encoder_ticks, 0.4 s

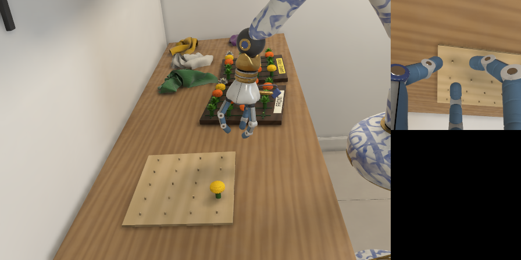R joints -16 26 -26 115 25 33 -94, 517 -35 103, 19 2 -98, 37 92 9, 42, tips 0 -29 147, 26 15 146, -25 14 146. Torso joints 512. Base. Camera 469 1045 663, 14 -88 -45, -99 -10 -11
1866,2338,1752,3353,2331,2429,977,42,0,-29,147,26,15,146,-25,14,146,512,0,0,2048

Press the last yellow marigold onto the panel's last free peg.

1739,2394,1766,3271,2304,2455,1144,42,0,-29,146,25,15,147,-25,14,146,512,0,0,2048
